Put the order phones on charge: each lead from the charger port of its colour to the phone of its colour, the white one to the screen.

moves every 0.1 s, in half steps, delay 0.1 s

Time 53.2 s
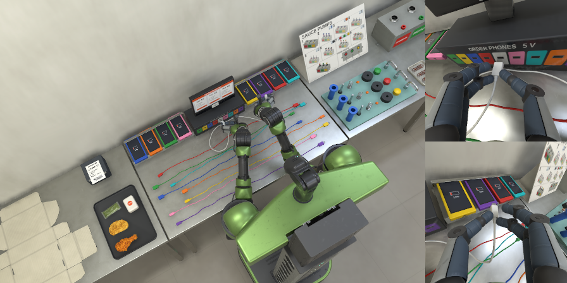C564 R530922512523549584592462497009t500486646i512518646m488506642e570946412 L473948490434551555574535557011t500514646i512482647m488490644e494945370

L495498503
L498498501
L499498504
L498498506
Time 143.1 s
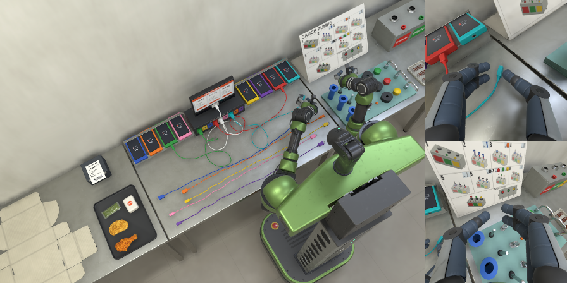C564 R632903534513552584596473502020t500481645i512517646m488518646e634944446 L586953527495551586594532487022t500520645i512481647m488481646e545940401

L536510527500508500500
L533512524500508500500
L523512515
L513512504
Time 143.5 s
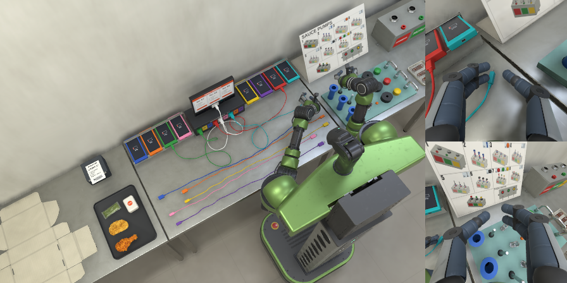C564 R632903534513552584596473502020t500481645i512517646m488518646e634944446 L591955531498551586593532483022t500520645i512481647m488481646e547937406

L509508496
L512502493
L515502492
L517500492
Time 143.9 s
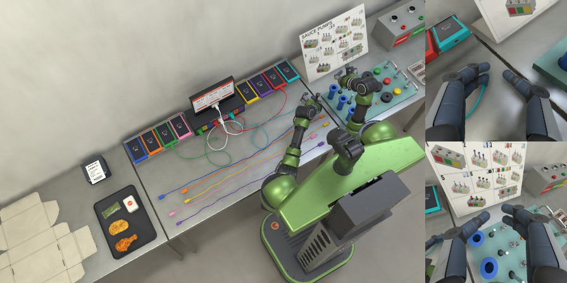C564 R631903534513552584596473502020t500481645i512517646m488518646e634944446 L593956531499551586593532482023t500520645i512481647m488480647e548936406

L511492491
L501482490
L482478484
L462482479
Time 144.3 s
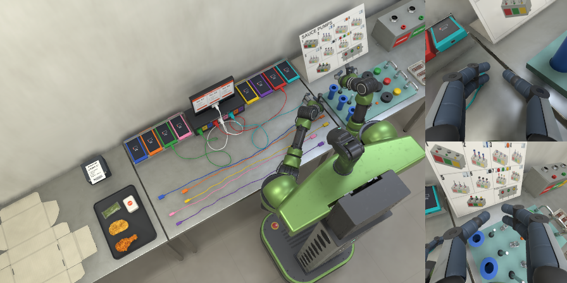C564 R632903534513552584596473502020t500481645i512517646m488518646e634944446 L596955530499551586593532482022t500520645i512481647m488481646e549936406

L453488476
L455492477
L469494485
hold
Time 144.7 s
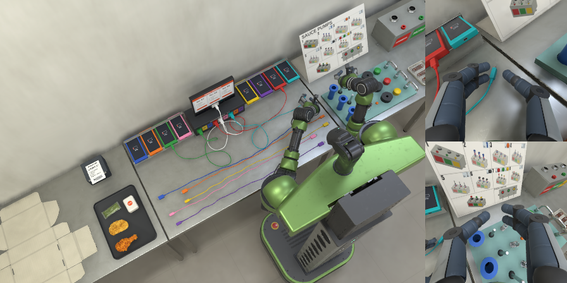C564 R631903534513552584596473502020t500481645i512517646m488518646e634944446 L589953527499551586593532482022t500520645i512481647m488481646e546939402

hold
hold
hold
L510500509500504500500
L522504519500508500500
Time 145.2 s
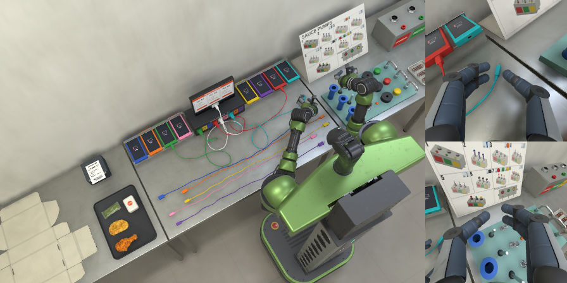C564 R632903534513552584596473502020t500481645i512517646m488518646e634944446 L587953526499551586593532482022t500520645i512481647m488481646e545940401

L528506527500510500500
L528510527501510498500
L518514518
L509516507
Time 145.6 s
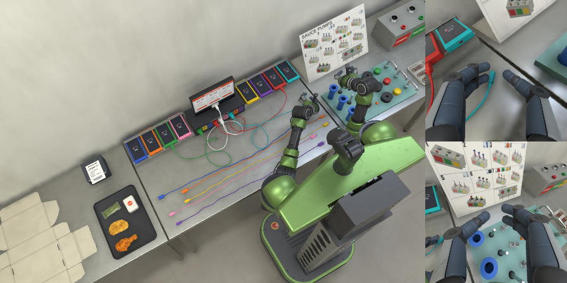C564 R632903534513552584596473502020t500481645i512517646m488518646e634944446 L591954530504551586592532477022t500520645i512481647m488481646e546937406

L502510499
L501504498
hold
hold
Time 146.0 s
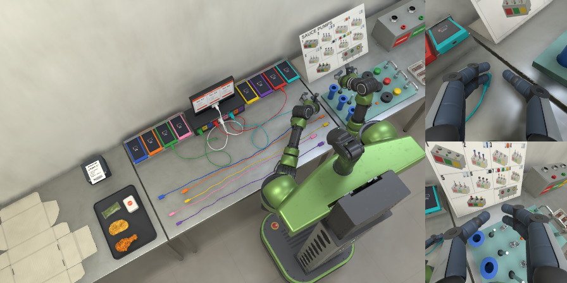C564 R631903534513552584596473502020t500481645i512517646m488518646e634944446 L593956531505551586592531476022t500520645i512481647m488480646e547936407

L504502495
L510502493
L515502492m500502500
L515502490
L515504490m500504500
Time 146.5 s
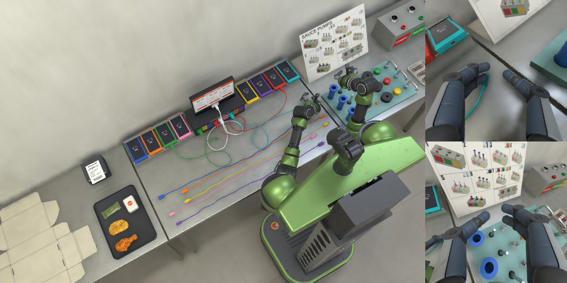C564 R631903534513552584596473502020t500481645i512517646m488518646e634944446 L594956531505551586592531476023t500520645i512481647m488478647e547936406

L513506491m500505500
hold
L503500497500500500500m500502500
Lm500499500
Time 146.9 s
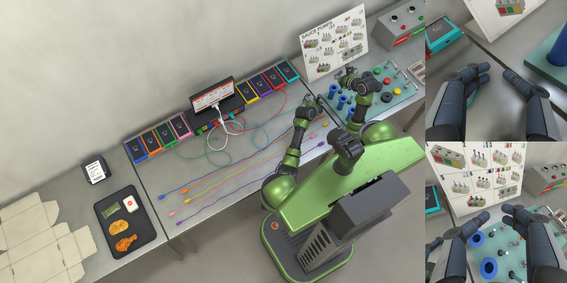C564 R632903534513552584596473502020t500481645i512517646m488518646e634944446 L596957530505551586592531476021t500520645i512481647m488483647e548936406

hold
hold
L494486500
L487476503
L477476506
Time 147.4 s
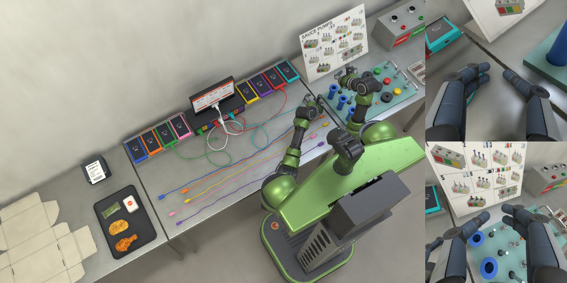C564 R632903534513552584596473502020t500481645i512517646m488518646e634944446 L596957530505551586592531476022t500520645i512481647m488482647e548936406

L473486507
L480494505
L489498501
hold
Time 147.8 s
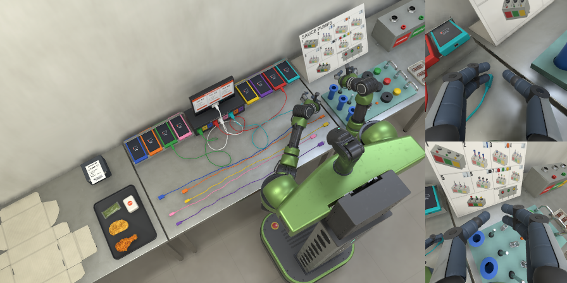C564 R631903534513552584596473502020t500481645i512517646m488518646e634944446 L592954531505551586592531476022t500520645i512481647m488482647e547936407

L499498498
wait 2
L500504500
L502508501
L502510501
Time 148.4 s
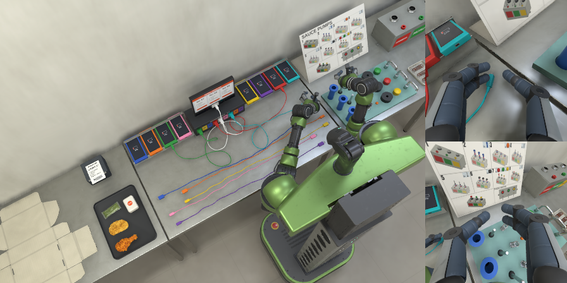C564 R631903534513552584596473502020t500481645i512517646m488518646e634944446 L592954531505551586592531476022t500520645i512481647m488482647e547936407

L501510498
L498506499
L494502498
L491502502
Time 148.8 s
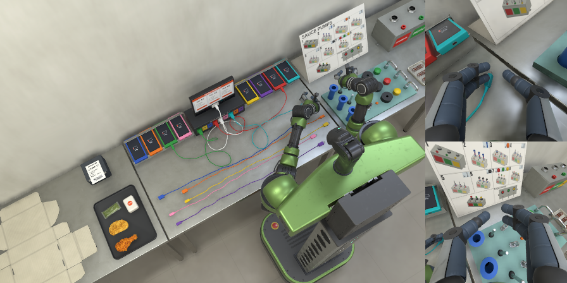C564 R632903534513552584596473502020t500481645i512517646m488518646e634944446 L592956532505551586592531476022t500520645i512481647m488481647e547936407

L489502503m500500499
L489502503
L487500503m500501499
L489498503
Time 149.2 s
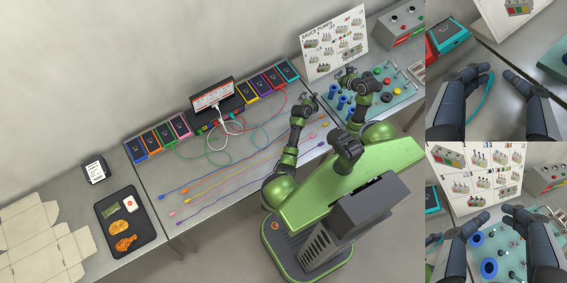C564 R631903534513552584596473502020t500481645i512517646m488518646e634944446 L591956533505551586592532476022t500520645i512481647m488481646e546936407

L489498503
hold
hold
hold
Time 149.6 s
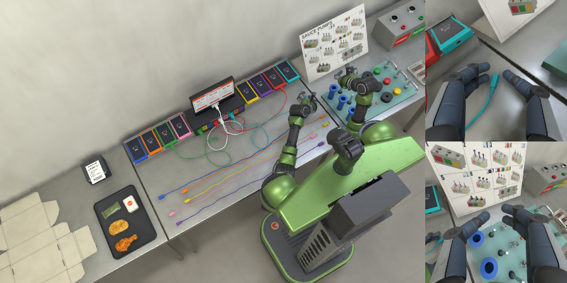C564 R631903534513552584596473502020t500481645i512517646m488518646e634944446 L589957533505551586592531476022t500520645i512481647m488481646e545935408

L491500489500506500500
L483502481500512500500
L477508477500514500500
L481510480500514500500
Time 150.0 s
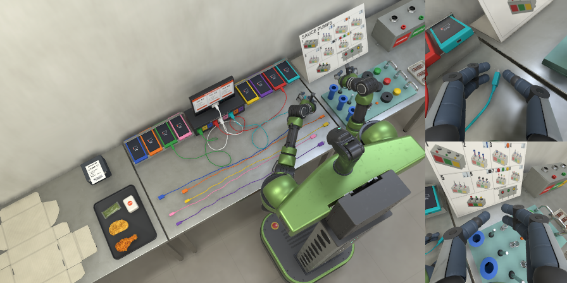C564 R632903534513552584596473502020t500481645i512517646m488518646e634944446 L588957532507551585591531473022t500520645i512481647m488481646e544936407

L487510486
hold
hold
hold
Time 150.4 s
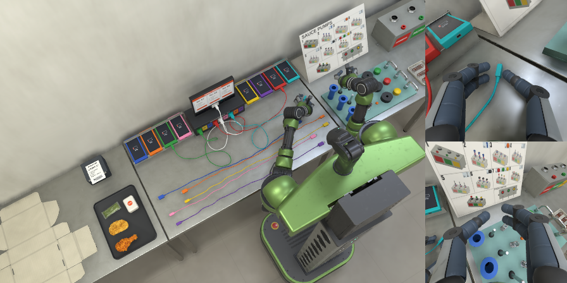C564 R631903534513552584596473502020t500481645i512517646m488518646e634944446 L586958530513551585589531468021t500520645i512481647m488481646e542938405

Lt500501500m500520494
Lt500490500m500527487
Lt500481496
Lm500515490
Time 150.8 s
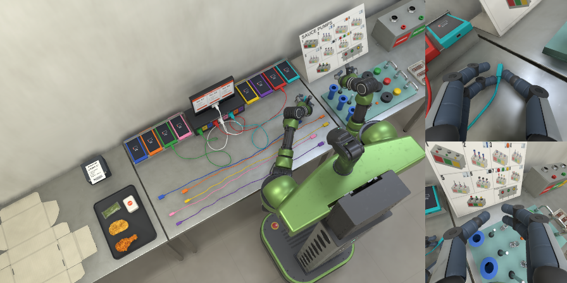C564 R631903534513552584596473502020t500481645i512517646m488518646e634944446 L586959530513551585589531468010t500517646i512481647m488498640e542938405

Lm500520484
Lm500524482
Lt500488496
hold
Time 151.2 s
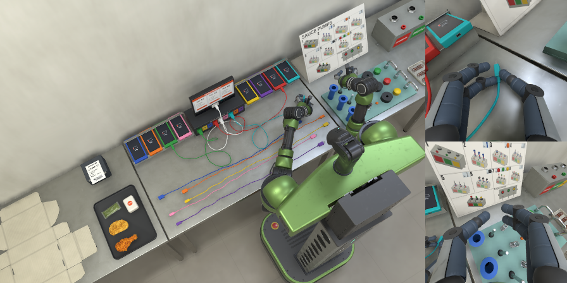C564 R631903534513552584596473502020t500481645i512517646m488518646e634944446 L585959530513551585589531468008t500513646i512481647m488496641e542938405

hold
L499494498495500495500t500487495
L498490499489498488500
L496486501484496483500
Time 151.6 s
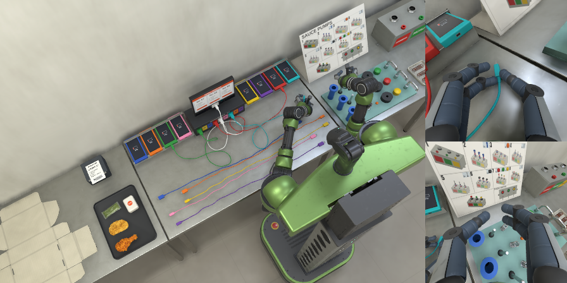C564 R631903534513552584596473502020t500481645i512517646m488518646e634944446 L585958530513553584590529467008t500514647i512481647m488496640e542938405

L496484501480496482500
L496486501475496478500
L495488503472496473500
L495490505469494470500
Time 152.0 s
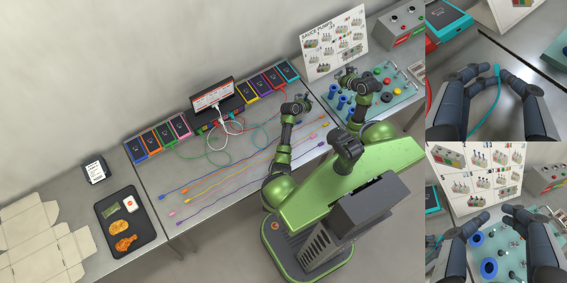C564 R631903534513552584596473502020t500481645i512517646m488518646e634944446 L585957530518561577593514467008t500514647i512481647m488496640e541935409

L493492502469494470500
L493490502467494470500
L493492502467496470500
L493492502467496470500
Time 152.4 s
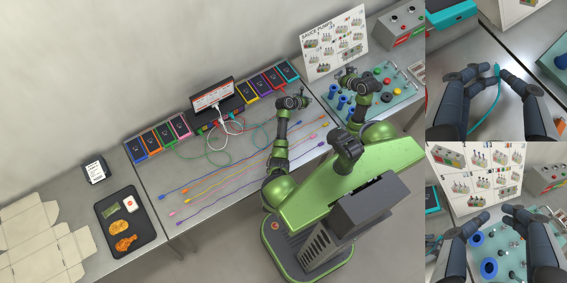C564 R631903534513552584596473502020t500481645i512517646m488518646e634944446 L584956531528571564595490470008t500514647i512481647m488496640e539931415

L493492504467494470500
L493492502467494470500
L493492502471494471500
L496496501475496476500
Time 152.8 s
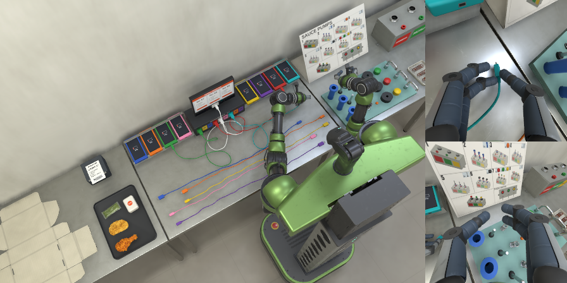C564 R631903534513552584596473502020t500481645i512517646m488518646e634944446 L583955531540577550592468477008t500514647i512481647m488496640e537926421

L496500501480496482500
L496500501483498485500
L496502499485498485500
L498502499487498486500
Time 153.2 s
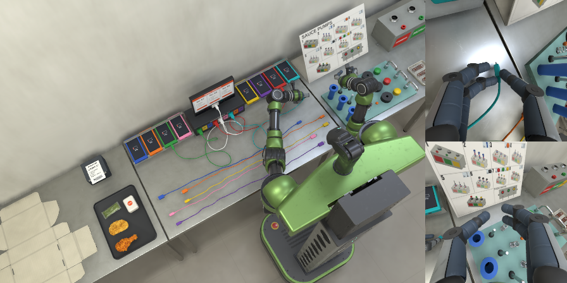C564 R632903534513552584596473502020t500481645i512517646m488518646e634944446 L583955532548578541588455484008t500514647i512481647m488496640e535922425

L498502499487498488500
L496504499489498488500
L496502499488498490500
hold
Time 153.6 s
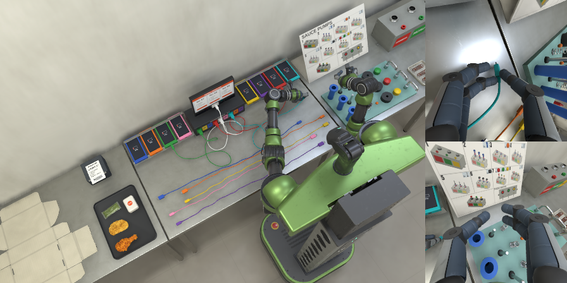C564 R631903534513552584596473502020t500481645i512517646m488518646e634944446 L583956532553577536584447489008t500514647i512481647m488496640e534919427

L499498498497498497500
hold
hold
hold
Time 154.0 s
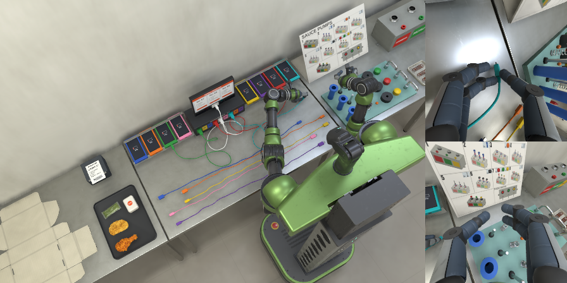C564 R631903534513552584596473502020t500481645i512517646m488518646e634944446 L583956532554577534583445491008t500514647i512481647m488496640e533918428

Lt500518499m500501500
Lt500523498m500501500
Lt500521496m500499500
Lt500513498
